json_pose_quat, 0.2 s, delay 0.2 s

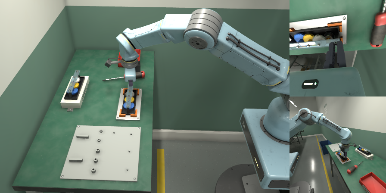R 654 -201 61, 0 0 -100, 10 -99 0, 7. Base. Camera 555 698 741, 3 -76 -65, -100 -4 0
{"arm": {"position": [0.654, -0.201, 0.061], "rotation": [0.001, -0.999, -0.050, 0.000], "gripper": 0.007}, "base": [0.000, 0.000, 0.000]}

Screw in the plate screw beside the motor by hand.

{"arm": {"position": [0.652, -0.201, 0.060], "rotation": [-0.001, -0.987, 0.158, 0.000], "gripper": 0.017}}
